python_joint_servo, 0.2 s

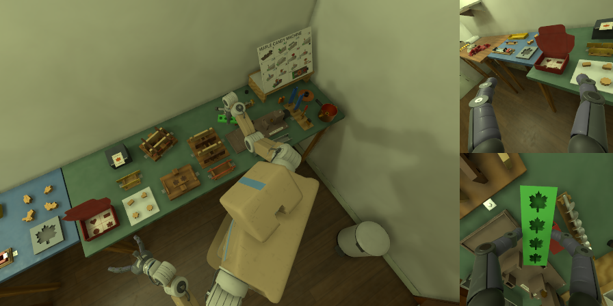R joints 36 23 29 71 -12 -103 43, 439 -576 102, 10 -13 -99, 37 -91 16, 41, tips 0 -29 146, 0 29 147. L joints -1 31 -12 133 13 -63 96, 480 338 241, 92 10 -37, -1 -96 -28, 126, tips 0 75 146, 0 -74 147. Torso joints 621. Base. Camera 59 181 1303, 20 -40 -89, -89 -45 1
right.servo_j([0.620, 0.395, 0.499, 1.238, -0.201, -1.796, 0.746])
right.gripper.move(0.041)
right.move_thumb(0.000, -0.029, 0.146)
right.move_index(0.000, 0.029, 0.147)
left.servo_j([-0.017, 0.536, -0.209, 2.319, 0.224, -1.095, 1.683])
left.gripper.move(0.126)
left.move_thumb(0.000, 0.075, 0.146)
left.move_index(0.000, -0.074, 0.147)
torso.move(0.621)
base.move(0.000, 0.000, 0.000)

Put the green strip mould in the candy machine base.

right.servo_j([0.620, 0.395, 0.499, 1.238, -0.201, -1.797, 0.746])
right.gripper.move(0.026)
right.move_thumb(0.000, -0.015, 0.142)
right.move_index(0.000, 0.008, 0.141)
left.servo_j([-0.018, 0.536, -0.209, 2.320, 0.225, -1.095, 1.681])
base.move(0.001, 0.054, -0.041)
